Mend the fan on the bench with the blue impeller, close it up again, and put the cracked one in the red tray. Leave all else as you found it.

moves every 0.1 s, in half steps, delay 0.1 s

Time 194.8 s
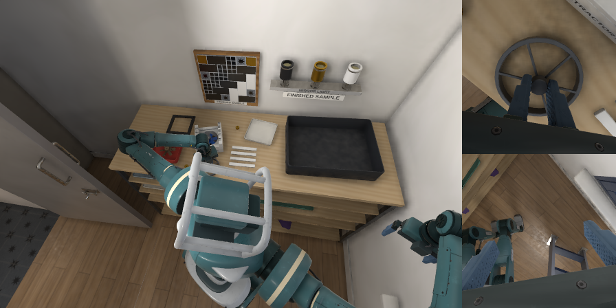C556 R619694288500600501575500433110e583655223 L451758404500600500590500544020e382678389

L499422534500488498500
L499412559500480500500
L497410581500474500500
L498418593500470500500
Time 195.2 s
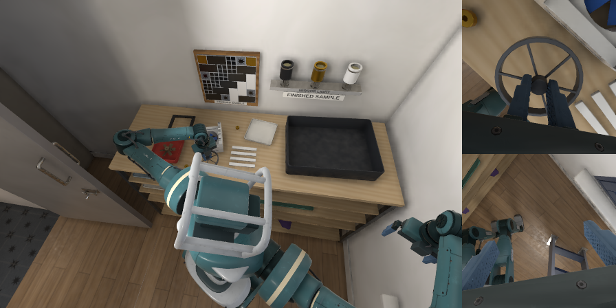C556 R619694288500600501575500433110e583654223 L450744411500600500586500551020e380676387

L496430603500466500500
L495446607500464500500
L495478607500466500500
L497510597502468500500
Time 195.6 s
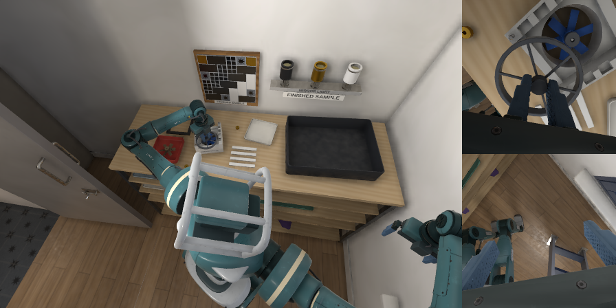C556 R619694288500600501575500433110e583655223 L450729431501600499572500569020e385684394

L498540566502478502500
L498552536502490502500
L500540514
L499516504502498500500
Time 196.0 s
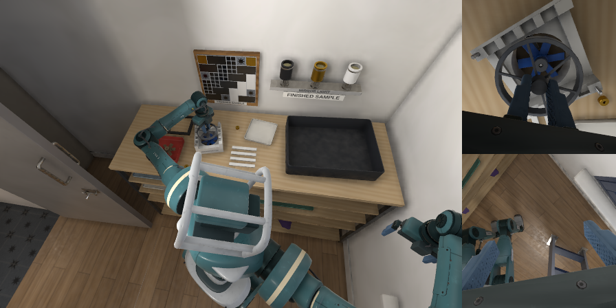C556 R619694288500600501575500433110e583655223 L449735445500600499560501580020e391693400

L500504500
hold
L500504498
L500516498
